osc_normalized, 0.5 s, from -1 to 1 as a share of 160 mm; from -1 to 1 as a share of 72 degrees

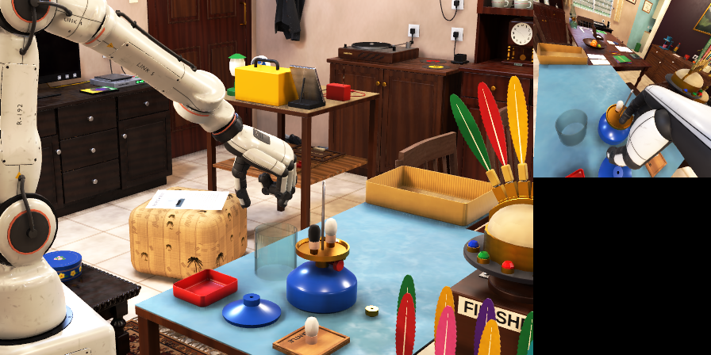R 622 64 1020, 16 23 -96, 83 -56 0, 39, tips 21 20 177, 22 99 178, 9 61 105, -14 57 94, -31 56 85. Camera -313 -1223 1549, 56 77 -29, 81 -59 0

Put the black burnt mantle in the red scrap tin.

[0.156, -0.320, -0.040, 0.037, -0.033, -0.271, 0.67, 0.000, 0.061, -0.001, -0.004, -0.002, -0.001, 0.001, 0.000, -0.002, 0.000, -0.008, -0.002, 0.003, -0.001, -0.001]
